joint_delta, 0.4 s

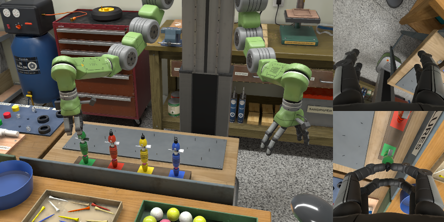R joints 19 42 13 53 128 137 87, 624 -382 168, 0 0 -100, 93 38 0, 7, tips 19 -11 131, 18 11 131, -18 5 129, -18 -5 129. L joints 20 5 62 41 127 138 -130, 538 365 162, 0 1 -100, 53 -85 -1, 126, tips 18 74 147, 18 -74 147, -18 -74 147, -18 74 147. Torso joints 829. Base. Camera 1589 222 871, -84 -22 -50, -24 97 -2

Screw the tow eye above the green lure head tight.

R503491493527484520656493t500514490i500478484m500482486r500519486 B500500500
